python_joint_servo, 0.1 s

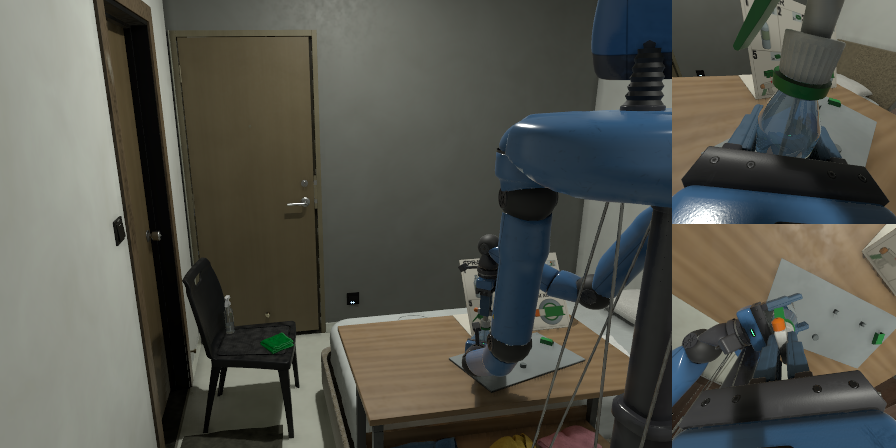R joints -31 22 87 0 -109 168, 492 31 1026, 0 0 -100, 69 -73 0, 14. L joints -14 0 57 129 -34 41, 517 7 898, 75 -64 -17, -65 -76 0, 57. Torso joints 843. Base. Camera -789 864 1735, 93 -24 -27, -26 -97 -2
right.servo_j([-0.539, 0.377, 1.518, 0.002, -1.894, 2.925])
right.gripper.move(0.014)
left.servo_j([-0.241, -0.007, 0.987, 2.243, -0.596, 0.723])
left.gripper.move(0.057)
torso.move(0.843)
base.move(0.000, 0.000, 0.000)

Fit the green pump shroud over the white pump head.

right.servo_j([-0.539, 0.377, 1.516, 0.002, -1.892, 2.954])
right.gripper.move(0.007)
left.servo_j([-0.316, -0.036, 1.022, 2.548, -0.480, 0.497])
left.gripper.move(0.048)
